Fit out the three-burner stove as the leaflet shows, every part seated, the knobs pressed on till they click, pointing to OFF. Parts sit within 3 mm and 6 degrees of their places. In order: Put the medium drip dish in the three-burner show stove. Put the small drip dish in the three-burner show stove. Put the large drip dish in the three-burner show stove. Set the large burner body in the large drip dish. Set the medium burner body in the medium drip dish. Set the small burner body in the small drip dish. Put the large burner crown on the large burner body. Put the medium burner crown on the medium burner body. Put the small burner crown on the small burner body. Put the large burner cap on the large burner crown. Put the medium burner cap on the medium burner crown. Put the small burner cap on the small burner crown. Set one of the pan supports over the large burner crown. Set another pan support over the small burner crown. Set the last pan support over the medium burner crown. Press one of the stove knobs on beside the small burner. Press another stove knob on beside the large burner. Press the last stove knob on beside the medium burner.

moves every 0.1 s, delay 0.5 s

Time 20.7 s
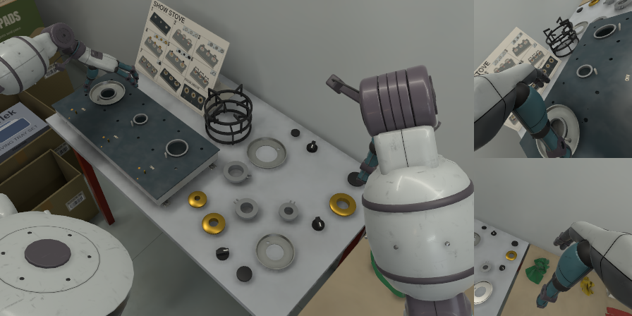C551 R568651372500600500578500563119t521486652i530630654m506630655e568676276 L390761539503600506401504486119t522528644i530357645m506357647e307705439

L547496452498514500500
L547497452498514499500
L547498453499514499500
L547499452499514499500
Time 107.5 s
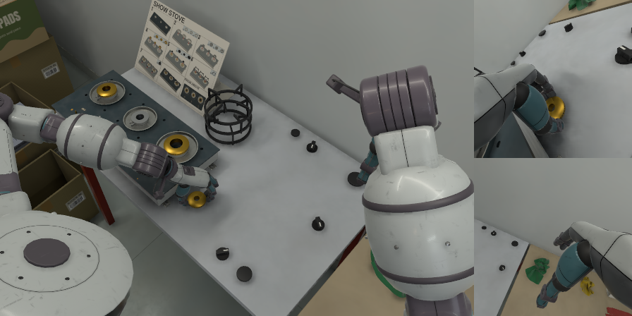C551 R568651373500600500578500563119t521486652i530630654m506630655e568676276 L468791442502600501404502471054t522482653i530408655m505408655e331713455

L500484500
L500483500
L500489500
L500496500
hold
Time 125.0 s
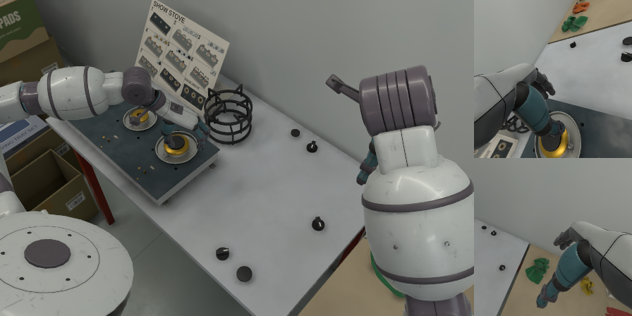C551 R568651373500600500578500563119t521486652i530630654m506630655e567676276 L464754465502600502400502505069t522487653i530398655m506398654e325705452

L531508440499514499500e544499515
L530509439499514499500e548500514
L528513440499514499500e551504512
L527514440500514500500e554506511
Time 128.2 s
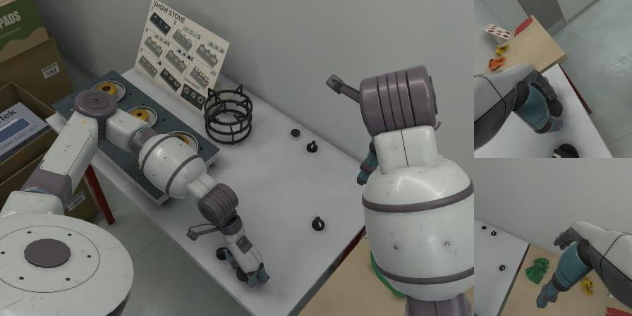C551 R568651373500600500578500563119t521486652i530630654m506630655e568676276 L505791378502600500427501569043t521478654i530415655m506413654e398721466

L500499500t501488499i500507499m500502499
L500497500t501486498i500508498m500503498
L501492500t501489498i499507498
L500488500t500492499i499506499m500503499
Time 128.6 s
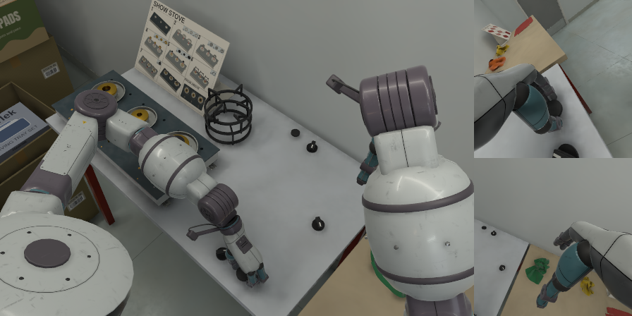C551 R568651373500600500578500563119t521486652i530630654m506630655e568676276 L505791378502600500427502569041t521477654i530415655m506416655e398721466

L500484500e499488502
L500483500i500506499
L500488500t501490498i500507498
Lt501489498
Lt501488498i500507498m500504499
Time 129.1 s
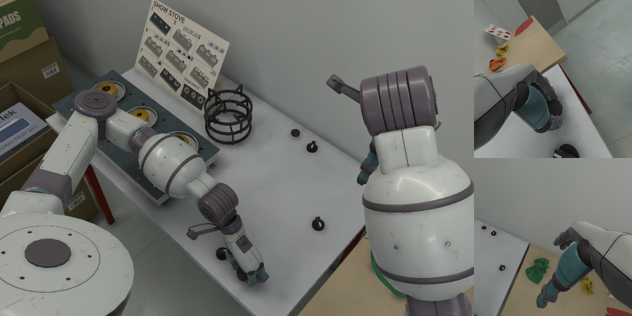C551 R568651373500600500578500563119t521486652i530630654m506630655e568676276 L506789378502600499427502569039t521475653i530416655m506416654e398720466

hold
L500498500
L500491501
L498482504500499500500
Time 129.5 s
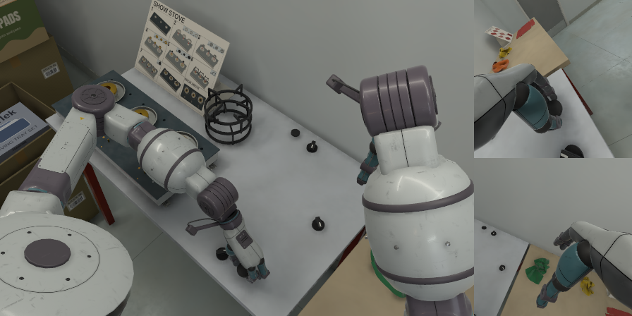C551 R568651373500600500578500563119t521486652i530630654m506630655e567676276 L505784378502600499427502569039t521475653i530416655m506416654e398717467

L492472516500498500500
L485466530500496500500
L478466544500494500500e450481502
L474470551499493500500e443484499
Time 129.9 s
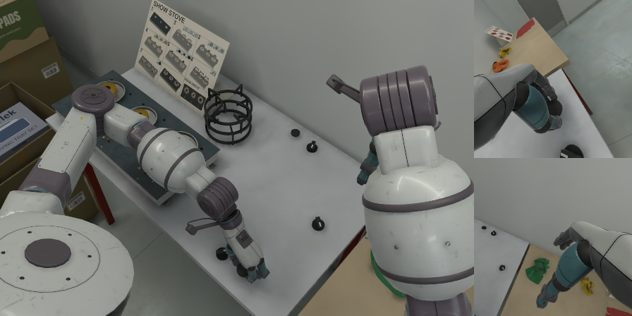C551 R568651373500600500578500563119t521486652i530630654m506630655e568676276 L505783378502600499427502569039t521475653i530416655m506416655e398717467

L472476555499493501500e439488497
L470480556500493501500e442491493
L470482556500493501500e442493491
L468484556500493500500e446495487
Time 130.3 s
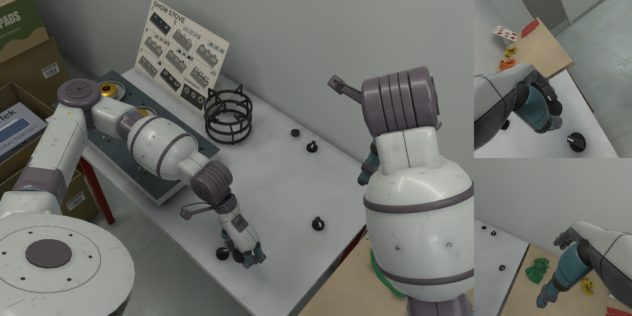C551 R568651373500600500578500563119t521486652i530630654m506630655e568676276 L500771389503600500424502565039t521475653i530416655m506416655e385711468

L467487556500493501500e449496486
L466487556500492501500e451497484
L465490556500492501500e454499483
L465490556501492501500e458498483
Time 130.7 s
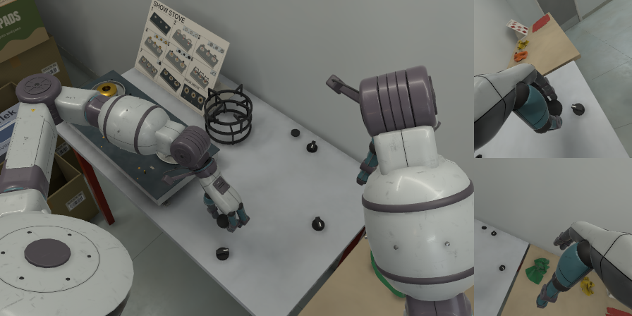C551 R568651373500600500578500563119t521486652i530630654m506630655e568676276 L488761411503600499418503557039t521475653i530416655m506416655e360706465

L465491555501493501500e463499483
L465491554500493501500e467499484
L464492555500492501500e470498483
L463493554501492501500
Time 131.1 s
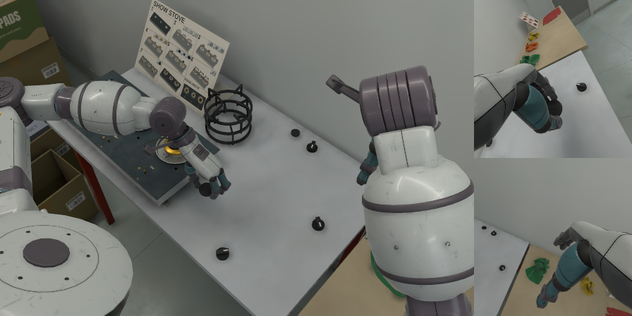C551 R568651373500600500578500563119t521486652i530630654m506630655e568676275 L474756434503600499412504548039t521475653i530416655m506416655e339705459

L462494554501492500500
L462495553500492500500
L461495553500492501500
L461497552500492501500
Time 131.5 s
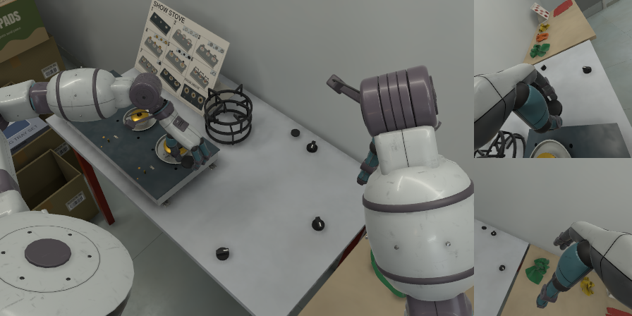C551 R568651373500600500578500563119t521486652i530630654m506630655e568676276 L459753457503600499408503538039t521475653i530416655m506416655e325705452

L461497552501492501500
L460497552501492501500
L459499551501493501500e491501494
L458500551501493500500e493502495
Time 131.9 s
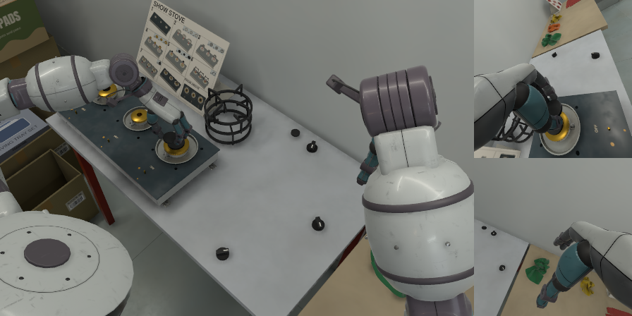C551 R568651373500600500578500563119t521486652i530630654m506630655e568676276 L443750479503600499404504527039t521475653i530416655m506416655e315704446

L458500550500492500500e495502497
L458501550500492501500e498500499
L457504549501492501500e500500501
L457505549501492501500e502500502
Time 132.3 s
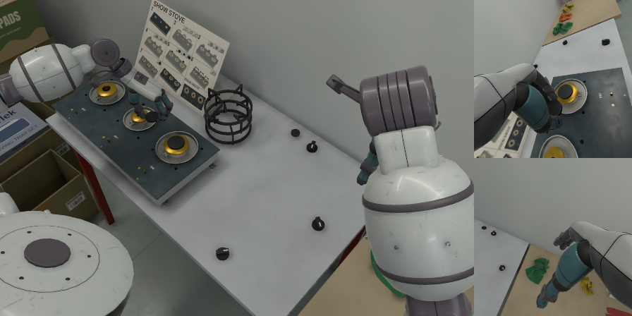C551 R568651373500600500578500563119t521486652i530630654m506630655e568676276 L427750500503600499401503517039t521475653i530416655m506416655e311704442

L457507548501492501500e505501504
L457509547501492501500
L458514544501493501500
L461516540501493501500
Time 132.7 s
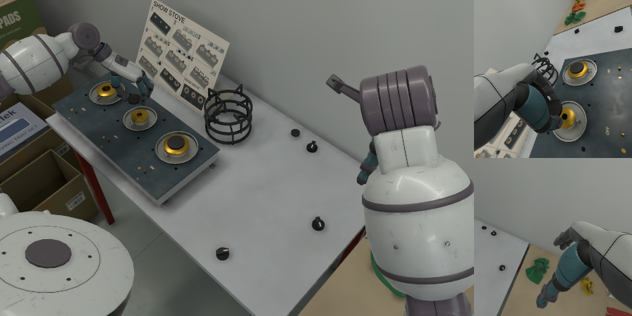C551 R568651373500600500578500563119t521486652i530630654m506630655e567676276 L409750521504600499400504506039t521475653i530416655m506416655e310704441

L469518531500495501500
L478518522501496501500
L488518512
L494517506501499501500
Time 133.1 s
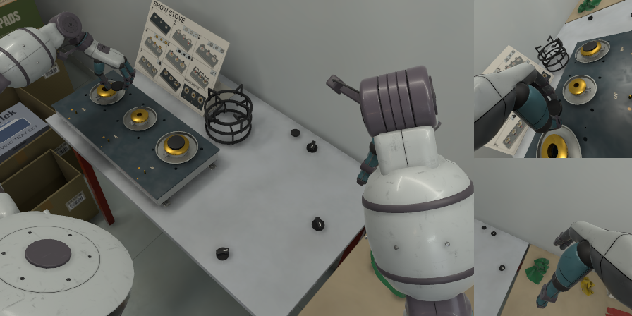C551 R568651373500600500578500563119t521486652i530630654m506630655e568676276 L391754540504600500400504495039t521475653i530416655m506416655e313705444

L498510502
hold
hold
hold
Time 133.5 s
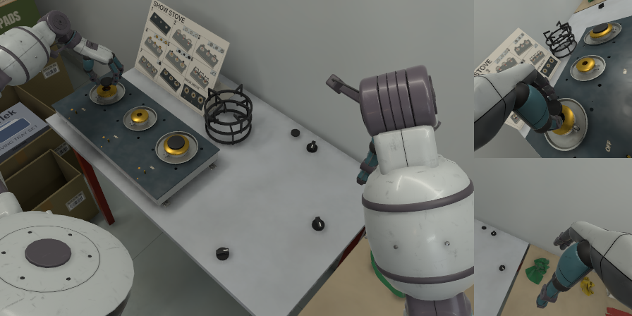C551 R568651373500600500578500563119t521486652i530630654m506630655e568676276 L380761550504600500401504489039t521475653i530416655m506416655e316706446

hold
L500500499501499501500
L499501497502499501500
L498501497
L499501499
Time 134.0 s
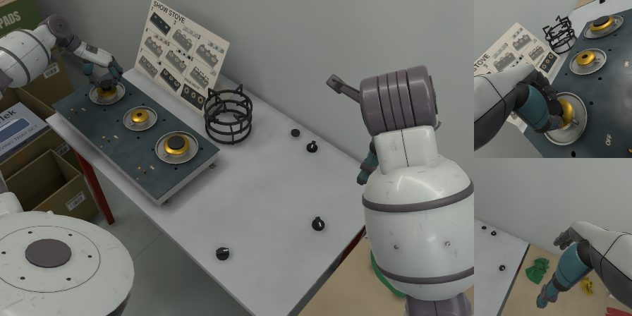C551 R568651373500600500578500563119t521486652i530630654m506630655e567676276 L380764551503600501401503489039t521475653i530416655m506416655e317706447

L499503500
L500505500
L500504500
L500503500
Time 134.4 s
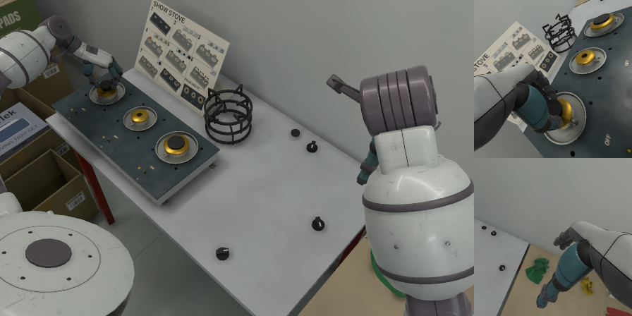C551 R568651373500600500578500563119t521486652i530630654m506630655e568676276 L379765550502600502401502488039t521475653i530416655m506416655e315706445

hold
hold
hold
hold
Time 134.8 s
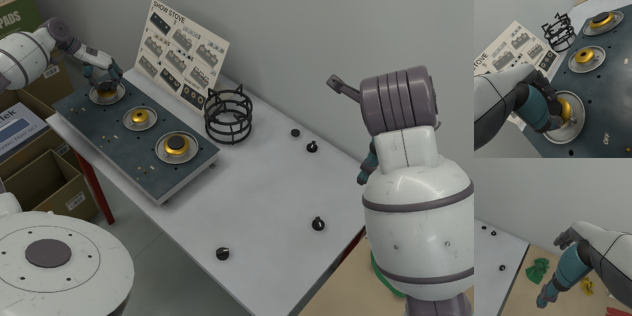C551 R568651373500600500578500563119t521486652i530630654m506630655e568676276 L379766550502600502401502488039t521475653i530416655m506416655e315706445

hold
L500501500t500494499i499504499m500502499
L500502500t500501500i500501500m500501500
Li500499500m500499500
L500500500
L500494500t501500500i500498500m500498500
L501486500t500501500m500497500
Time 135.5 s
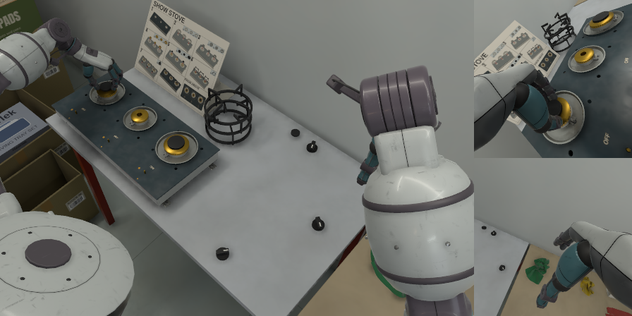C551 R568651373500600500578500563119t521486652i530630654m506630655e568676276 L379766550502600502401503488039t521475653i530416655m506416654e315706445

L508476499500498500500t500504500i500493500m500493500
L518470497500495500500t500506500i500490500m500490500
L535469493500491501500t500504500
L550471490500487501500t500501500
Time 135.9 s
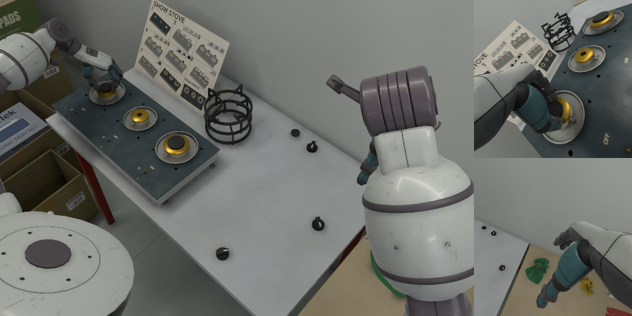C551 R568651373500600500578500563119t521486652i530630654m506630655e568676276 L379766550502600502401503488041t521477653i530415655m506415654e315706445

L560475489500485500500t500498500
L563479489500484499500
L564483488500484499500
L565484488500484499500
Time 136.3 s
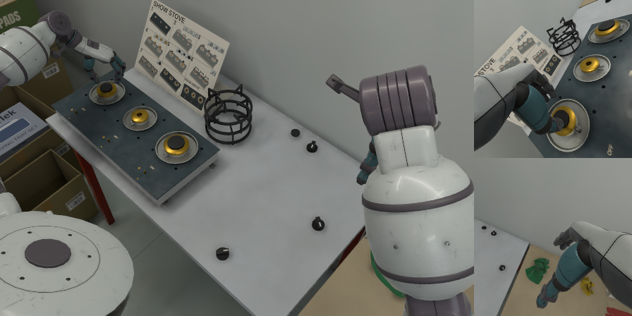C551 R568651373500600500578500563119t521486652i530630654m506630655e567676276 L386755549502600502402502481056t521482653i530405655m506406654e314705445

L564486488500484500500
L565488488501484500500
L565490488501484499500e529499517
L566491488501483499500e534497518
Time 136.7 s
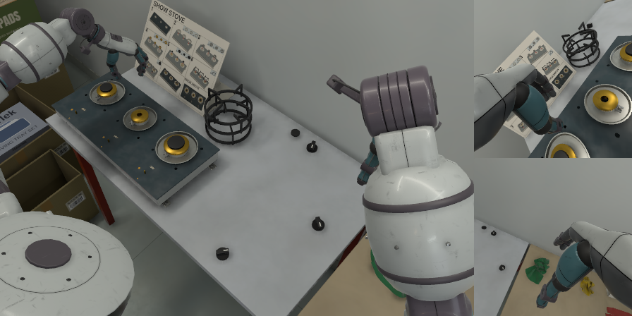C551 R568651373500600500578500563119t521486652i530630654m506630655e568676276 L411746544501600502409502460055t521480653i530404655m506404654e318705447

L565492488500483500500e540497519
L566495487500484500500
L566497488501484500500
L566499488501483500500
